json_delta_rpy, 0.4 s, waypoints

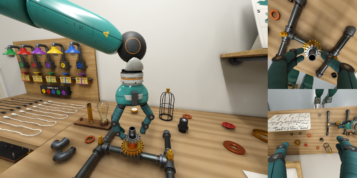R 461 -212 480, 0 0 -100, 0 100 0, 126, tips 0 -75 146, 12 74 147, -12 74 147. L 453 92 114, 0 -1 -100, 42 -91 1, 45, tips 0 32 145, 12 -30 146, -12 -30 146. Base. Head 14 15. Camera 199 23 313, 94 24 -25, 25 -97 0

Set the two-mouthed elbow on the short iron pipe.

{"right": {"position": {"x": -0.3, "y": -0.1, "z": 0.5}}, "left": {"position": {"x": -1.7, "y": 15.8, "z": 59.6}, "rotation": {"roll": 0.5, "pitch": -0.5, "yaw": 7.8}, "grip": 0.32, "thumb": {"thumb_x": 0.0, "thumb_y": -4.0, "thumb_z": 0.0}, "index": {"index_x": 0.0, "index_y": 3.0, "index_z": 0.0}, "middle": {"middle_x": 0.0, "middle_y": 3.0, "middle_z": 0.0}}, "base": {"forward": 0.2, "left": 0.2, "turn_left": 0.0}}
